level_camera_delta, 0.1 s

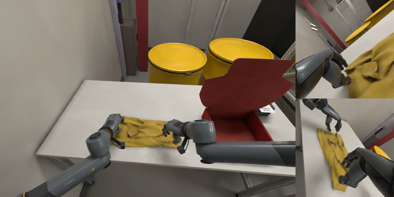R 110 580 302, 1 100 0, -58 0 81, 34, tips 16 21 123, 26 72 125, 6 73 124, -15 73 121. L -152 613 391, 5 92 39, -12 39 -91, 32, tips 17 -22 124, 26 -71 125, 6 -71 125, -15 -71 121. Base. Head 7 46. Camera 669, 0 72 70, 100 0 0

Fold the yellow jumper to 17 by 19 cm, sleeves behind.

R494497498500494500501t500499500i500501500m500500500r500501500 L501500515507496498501t500500500i500499500m500500500r500500500 B500500500
